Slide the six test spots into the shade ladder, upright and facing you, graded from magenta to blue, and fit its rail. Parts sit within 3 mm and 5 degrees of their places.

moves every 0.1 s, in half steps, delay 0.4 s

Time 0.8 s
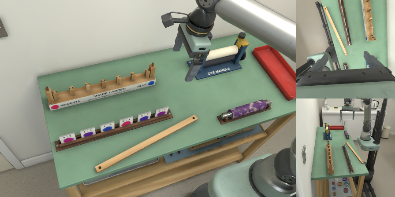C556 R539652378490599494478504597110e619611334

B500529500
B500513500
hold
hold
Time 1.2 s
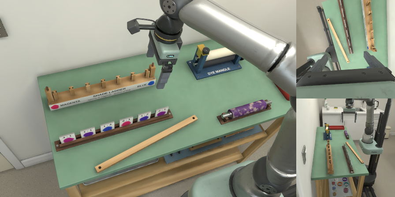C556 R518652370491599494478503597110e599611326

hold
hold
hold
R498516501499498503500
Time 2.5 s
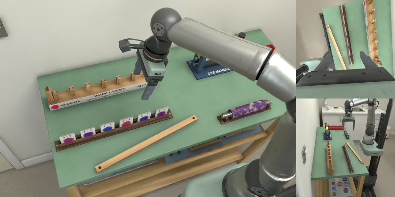C556 R513675371477597489471504596073e600610324

R476574497497496514500
R479556495500498510500
R487536495
R493522497
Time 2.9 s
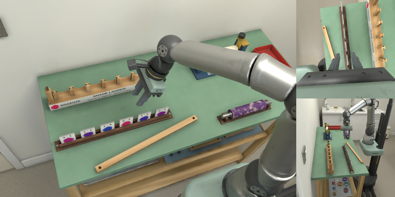C556 R511697373463592485466501594028e597612328

R499510498
hold
hold
hold
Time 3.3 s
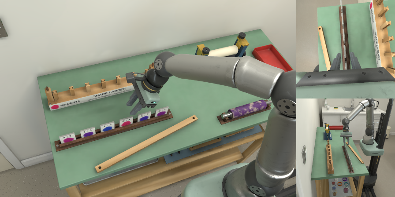C556 R507709372458589484464500593028e593613331

R496512498
R494526495
R489546491
R488558489
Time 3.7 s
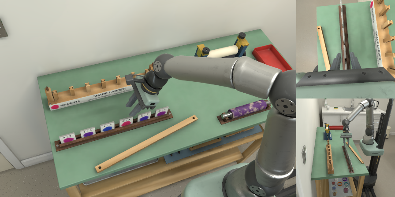C556 R507709372458589484464500593028e593613331

R487558492
R489548495
R491532497
R493520497
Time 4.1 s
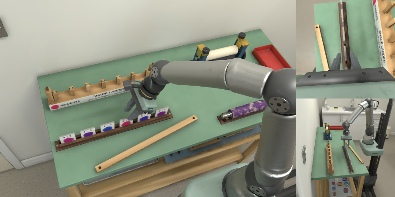C556 R505719370458589484464500593028e588615334

hold
hold
hold
R500500500500500500472
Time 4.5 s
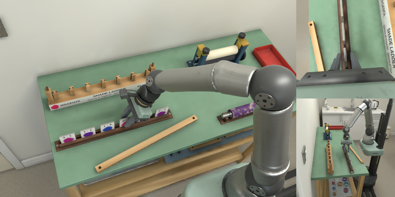C556 R503727369458589484464500593028e584617337

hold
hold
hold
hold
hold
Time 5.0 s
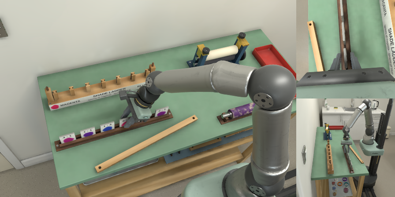C556 R503727369458589484464500593008e584617337

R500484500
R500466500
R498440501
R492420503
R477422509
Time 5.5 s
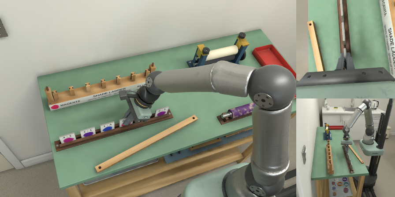C556 R503726369458589484464500593005e584617336

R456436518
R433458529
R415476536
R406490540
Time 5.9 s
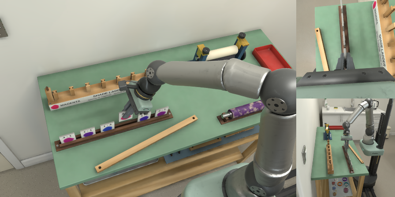C556 R501710370458589484464500593006e589614332

R406494540
R406496540
R405500538
R405502538
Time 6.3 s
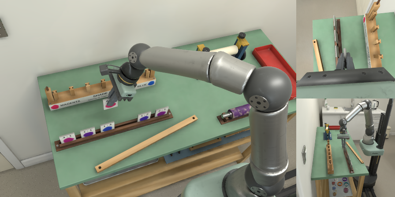C556 R483704378459590484464500593005e577620338

R406500540
R415500539
R426502533
R442502525
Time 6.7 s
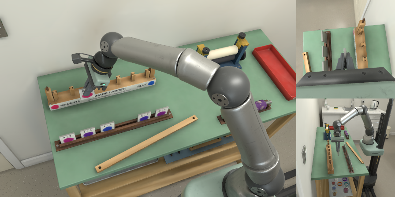C556 R462703386459590484464500593005e560633347

R458504516
R477508509
R491512504
R498508501
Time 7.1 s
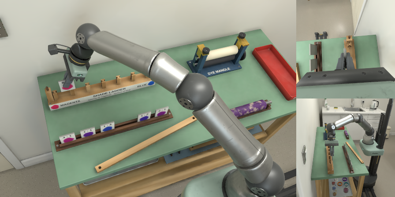C556 R445704393459590484464500593005e546651354

hold
R500500500
hold
hold
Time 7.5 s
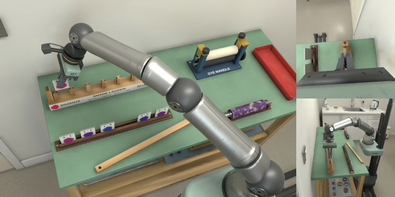C556 R442706395458589484464500593005e543656356

R500506500
R500512500
R500518500498502501500
R500520500
R500528500
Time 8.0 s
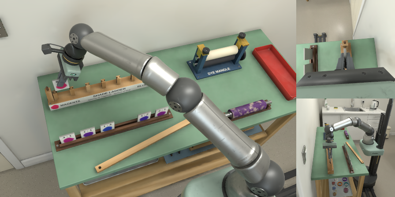C556 R442707395458589484464500593005e543656356

R500538500
R500534500
R500526500
R500518500
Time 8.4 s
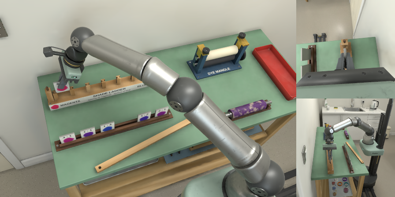C556 R442712395457589484465500594005e544656356

R500512500
hold
hold
R500500500500500500523
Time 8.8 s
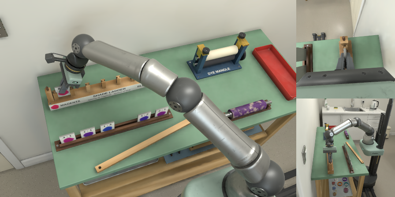C556 R442718395457589484465500594005e543657356

hold
hold
hold
hold
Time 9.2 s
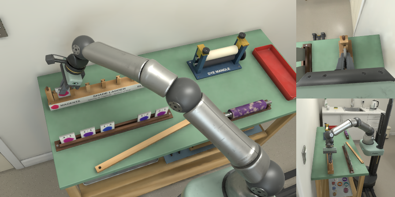C556 R442718394457589484465500594017e543657356

hold
hold
R500484500
R502464499
R503446491
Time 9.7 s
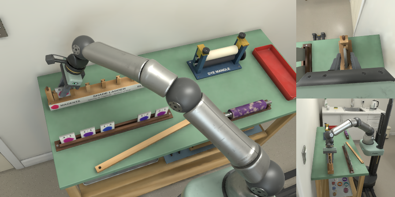C556 R442718394457589484465500594028e543657356

R507438478
R517450450
R525472420
R529494403
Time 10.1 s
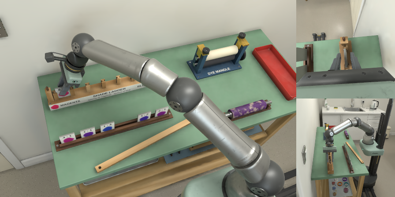C556 R443713394457589484465500594028e544655355

R530510402e537434436
R530518402500498500500e534444440
R530522402e533456449
R525528415500500500500
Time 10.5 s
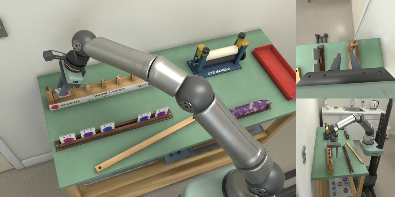C556 R447704381457589484465500594028e551640345

R519530432
R511528459
R505524482
R501514494
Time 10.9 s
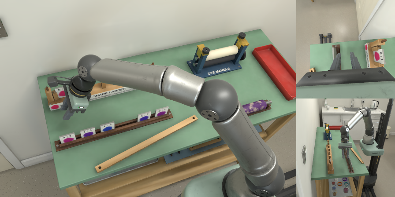C556 R454709359457589484465500593028e559629333

R502504499
hold
hold
R494514499
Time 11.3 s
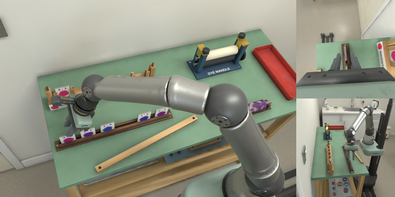C556 R456714351457589484465500594028e559628331

R492532498
R488546496
R488550496
R491542497
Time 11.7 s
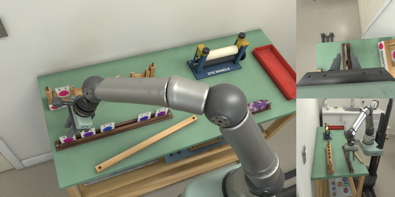C556 R456715351457589484465500594028e559629331

R493524497
R496510498
hold
hold
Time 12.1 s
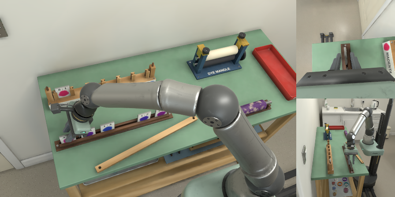C556 R453725351457589484465500594028e554633333

R502500499500500500472
hold
R500498500
hold
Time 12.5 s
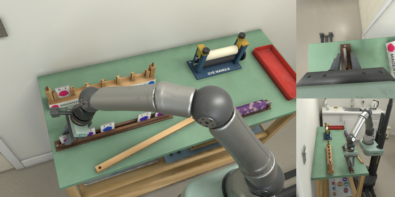C556 R452727350457589484465500594028e554634333

hold
hold
R500486500
R500468500
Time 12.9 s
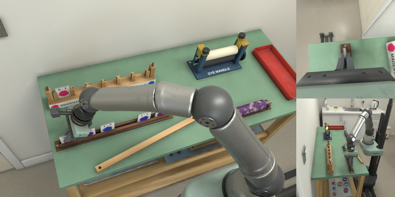C556 R453727350457589484465500594005e554633333

R501440502
R500420507
R502416518
R503424532
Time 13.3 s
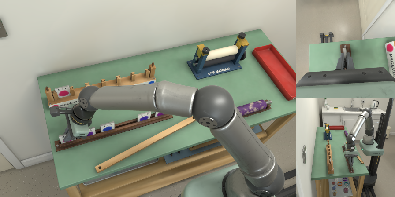C556 R453723350457589484465500594005e555632332

R504444560
R507464582
R508482594
R508490596
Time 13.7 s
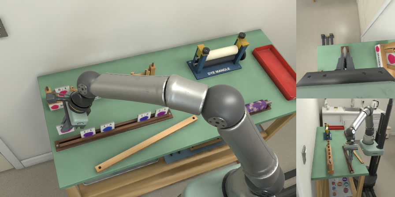C556 R453706354457589484465500594005e559629331

R507498599
R509502598
R509504591
R506508580
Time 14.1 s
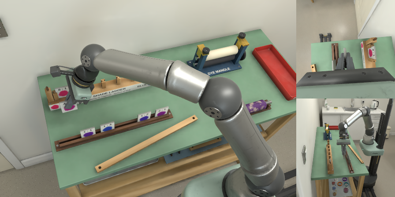C556 R455700374457589484465500594005e558632340

R504516560
R504522541
R502522521
R500518507
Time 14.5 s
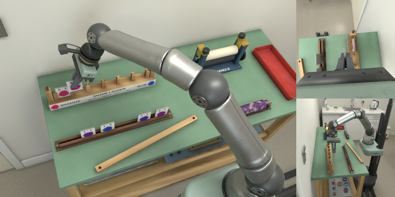C556 R456701394457589483465500594005e555640351

R500508500
hold
hold
hold
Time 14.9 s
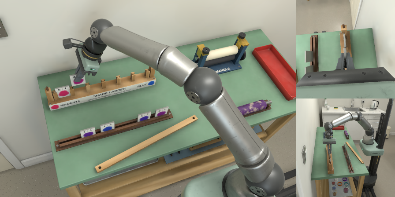C556 R457706400457589484465500594005e553644355

R500506500
R502512499
R502518499
R500522500
R498530501
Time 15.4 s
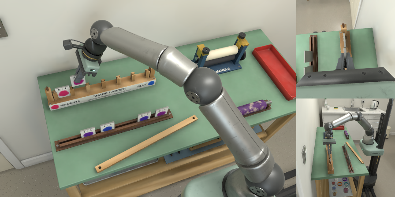C556 R457706400457589484465500594005e553644355

R500536500
R500534500
R500528500
R500520500
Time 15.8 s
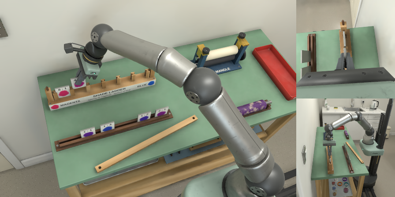C556 R457712400457589484465500594005e553644355

R500510500
hold
hold
hold
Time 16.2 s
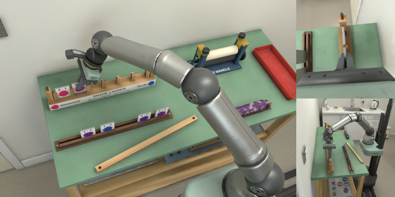C556 R457718400457589484465500594005e552646356

R500500500500500500523
hold
hold
hold
hold
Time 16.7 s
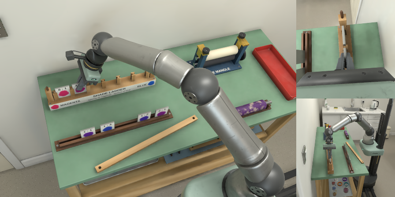C556 R457718400457589484465500594010e552646356

hold
R500486500
R502468499
R505448494
R515440487
R538450474
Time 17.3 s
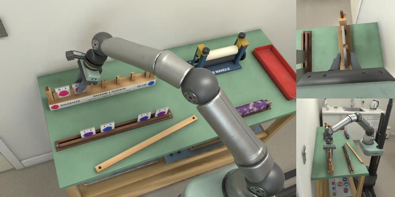C556 R457718400457589484465500594028e552645356

R560468464501500497500
R577484464
R590498473
R599504481501500497500
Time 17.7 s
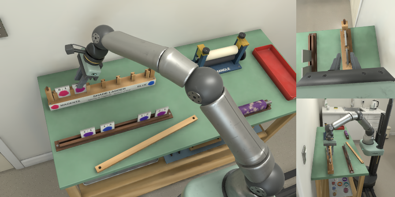C556 R460707398457589484465500594028e558638352

R598506484
R598506487501500497500
R600508490501500494500
R600510490
